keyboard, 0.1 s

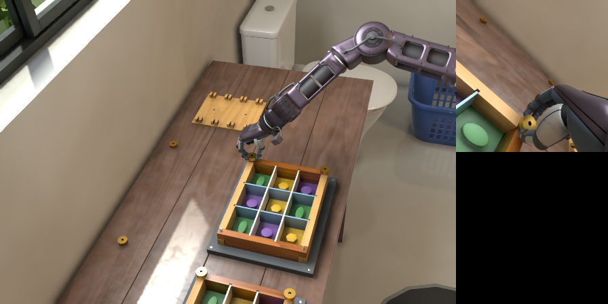R -4 997 1082, 0 100 0, -95 0 31, 18, tips 12 24 104, 21 53 105, 6 55 105, -9 36 47, -18 35 42. Base. Camera 1076, -5 67 74, 100 7 0

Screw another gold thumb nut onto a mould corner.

> e5 x15
